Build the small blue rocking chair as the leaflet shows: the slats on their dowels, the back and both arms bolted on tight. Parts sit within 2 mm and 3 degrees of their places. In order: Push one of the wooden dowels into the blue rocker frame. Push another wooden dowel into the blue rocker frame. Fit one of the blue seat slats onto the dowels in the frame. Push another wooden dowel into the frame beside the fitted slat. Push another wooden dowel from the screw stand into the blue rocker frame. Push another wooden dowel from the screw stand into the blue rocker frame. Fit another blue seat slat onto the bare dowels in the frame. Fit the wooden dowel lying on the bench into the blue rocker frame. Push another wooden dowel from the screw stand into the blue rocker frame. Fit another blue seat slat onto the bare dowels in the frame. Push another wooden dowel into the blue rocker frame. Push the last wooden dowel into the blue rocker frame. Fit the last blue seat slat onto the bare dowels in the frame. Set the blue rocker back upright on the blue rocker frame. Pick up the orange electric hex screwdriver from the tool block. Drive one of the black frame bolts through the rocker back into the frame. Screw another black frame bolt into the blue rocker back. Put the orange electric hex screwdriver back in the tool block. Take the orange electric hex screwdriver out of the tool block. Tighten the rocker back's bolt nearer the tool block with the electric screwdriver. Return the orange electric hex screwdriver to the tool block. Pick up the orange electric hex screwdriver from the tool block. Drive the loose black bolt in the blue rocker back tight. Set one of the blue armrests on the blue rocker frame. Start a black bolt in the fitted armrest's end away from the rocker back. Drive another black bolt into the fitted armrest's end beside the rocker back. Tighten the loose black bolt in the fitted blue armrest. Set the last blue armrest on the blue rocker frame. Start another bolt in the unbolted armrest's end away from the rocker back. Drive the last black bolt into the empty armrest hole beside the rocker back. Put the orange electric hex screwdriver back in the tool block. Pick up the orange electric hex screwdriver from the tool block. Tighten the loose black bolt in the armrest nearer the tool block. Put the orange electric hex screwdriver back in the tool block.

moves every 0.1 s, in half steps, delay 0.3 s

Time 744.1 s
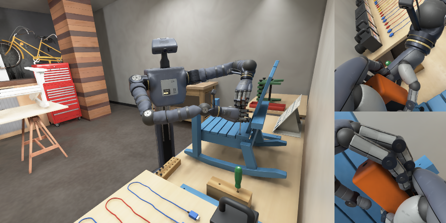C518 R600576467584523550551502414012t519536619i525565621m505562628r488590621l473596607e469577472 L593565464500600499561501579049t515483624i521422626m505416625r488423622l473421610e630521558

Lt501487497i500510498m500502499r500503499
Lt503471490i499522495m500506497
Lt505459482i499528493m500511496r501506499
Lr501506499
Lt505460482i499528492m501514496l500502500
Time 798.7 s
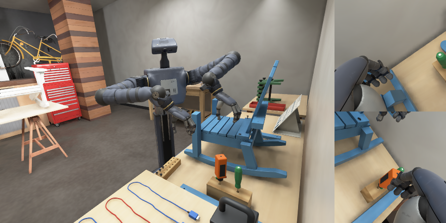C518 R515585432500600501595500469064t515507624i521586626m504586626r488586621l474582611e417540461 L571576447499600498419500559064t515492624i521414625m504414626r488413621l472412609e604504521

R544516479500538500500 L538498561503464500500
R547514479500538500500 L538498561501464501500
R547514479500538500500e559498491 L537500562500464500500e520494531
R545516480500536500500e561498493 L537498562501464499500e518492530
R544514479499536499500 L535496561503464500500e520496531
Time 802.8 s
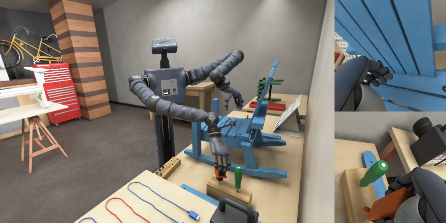C518 R555622412500600500510500401039t515518625i521571626m504571626r488571622l472571609e478556467 L593575483500600500401500489064t515492624i521414625m504414626r488413621l472412609e617503539

hold
Rt503540484i500476492m501486495
Rt501536487i501478494m501488496
Rt500532490i500481495m501489497
R499494501t499528492i500483496m500490497r501496499
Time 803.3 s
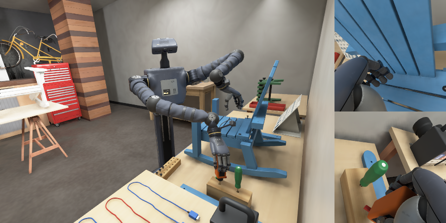C518 R555622412500600500510500401036t517521624i520572625m503571625r487570622l472567609e478556467 L593575483500600500401500489064t515492624i521414625m504414626r488413621l472412609e617503539

R499472501t499526493i499484496m500491497
R500446500t499524494i500485497m500492498
R500424500t499523494i500487497r500497499
R499416501
R500424500t499525494
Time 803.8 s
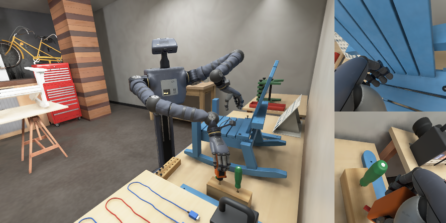C518 R555619413500600500510500401037t516520624i521571625m504571625r488570622l472567609e477554465 L593575483500600500401500489064t515492624i521414625m504414626r488413621l472412609e617503539

R500442500t500527493i499486497
R500466500t500529492i499485496m501491497
hold
hold
Rm500491497
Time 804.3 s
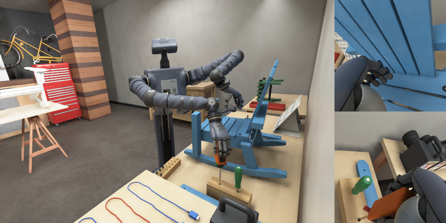C518 R555601412500600500510500401037t515520624i521571626m504571626r487571622l472567609e475546463 L593575483500600500401500489064t515492624i521414625m504414626r488413621l472412609e617503539

hold
hold
R494474503500498500500 L496478499500504500500
R486450503500496500500 L492458494500510500500
R462432507500488500500e443466477 L483458492500522500500
R438430514500482500500e412464472 L476472487500532500500
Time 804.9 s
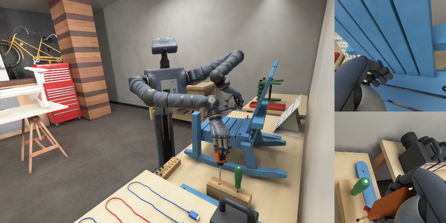C518 R555599413500600500511500401037t515520624i521571625m504571626r487571622l472567609e474546463 L593574483500600500400500490064t515492624i521414625m504414626r488413621l472412609e617503539

R422430516500478500500e397464473 L472480483500536500500
R422430516500476500500e400464479 L472482480500536500500
R425430516501476501500 L473482482500538500500
R426428517501476501500 L475482483500538500500
R425428518501474501500 L476482484499536501500e499490507
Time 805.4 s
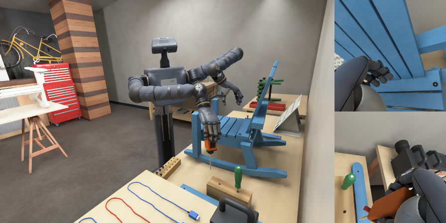C518 R539582415500600499526499403037t515520624i521571625m504571626r487571622l472567609e453537457 L588566479500600500401500517064t515492624i521414625m504414626r488413621l472412609e616499541

R424428517500474500500 L475482483497536500500
R425430516500476500500 L475480483499538499500
R429436514501478501500 L473482484500538500500
R446448511501482501500 L475482483500536500500
R463462509500488500500 L476482482500536500500
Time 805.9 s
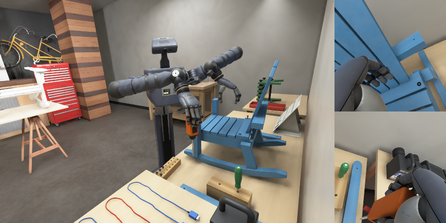C518 R520564420500600499547499412037t514520624i521571625m504571626r487571622l472567609e430530458 L581561474501600500413501550064t515492624i521414625m504414626r488413621l472412609e616498542

R480478506500494500500 L476482482500536500500
L476482482499536501500e503498508
L475484483499538501500
L475482483500538500500
L475482483500536500500
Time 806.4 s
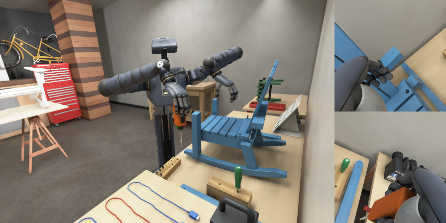C518 R511556422500600499555500417037t514520624i521571625m504571626r487571622l472567609e421528460 L574556469501600500434501576064t515492624i521414625m504414626r488413621l472412609e617498543

L475482483500536500500
L475482483500536500500
L475482483500536500500
L475482483499536501500e500502500
L476482484499536501500
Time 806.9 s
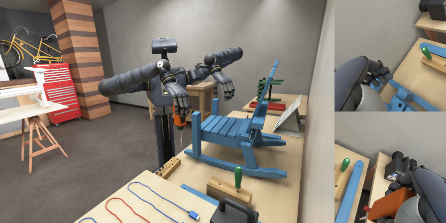C518 R511556422500600500555500417037t514520624i521571625m504571626r487571622l472567609e421528460 L567552464501600500464500593064t515492624i521414625m504414626r488413621l472412609e617499544

L480484486500530500500
L484488490500522500500
L492494494500512500500
hold
hold
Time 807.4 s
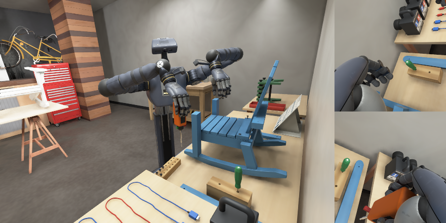C518 R511556422500600500555500417037t514520624i521571625m504571626r487571622l472567609e421528460 L561548460500600500492500600064t515492624i521414625m504414626r488413621l472412609e617500543

hold
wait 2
B500500495
B500500486
B500500474
R494498500 L494500500 B500500463
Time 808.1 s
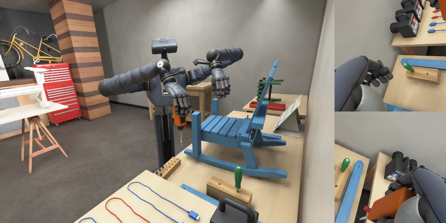C518 R511556422500600500555500417037t514520624i521571625m504571626r487571622l472567609e421528460 L561548460500600500494500600064t515492624i521414625m504414626r488413621l472412609e617500542

B500500453
B500500445
R497496500 L497498500 B500500438
R499496501 B500500432
B500500426
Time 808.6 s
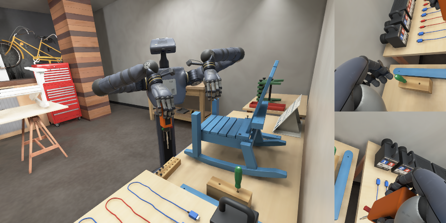C518 R488556420500600500543500410037t514520624i521571625m504571626r487571622l472567609e405528471 L544548451500600500508500600064t515492624i521414625m504414626r488413621l472412609e611500524

B500500422
R497498503t501528492r501495499 L499498501500502500500 B500500419
B500500418
B500500418
B500500420
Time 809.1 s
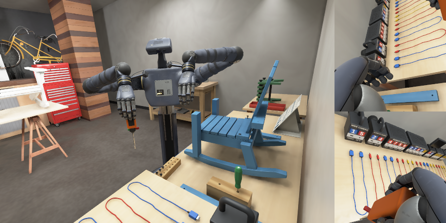C518 R447556427500600500516500401037t514520624i521571625m504571626r488571622l472567609e380528499 L508548441500600500535500594064t515492624i521414625m504414626r488413621l472412609e593500493

R501496501 B500500424
B500500428
B500500434
B500500440
B500500449
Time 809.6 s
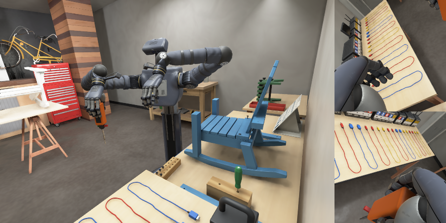C518 R407556446500600500488500401037t514520624i521571625m504571626r488571622l472567609e364528534 L470548442500600500561500579064t515492624i521414625m504414626r488413621l472412609e566500468

R503496500 L504500501 B500500458
B500500468
R504498499 B500500478
R504498499 L504500499501498501500 B500500489
R506498497 B496500497
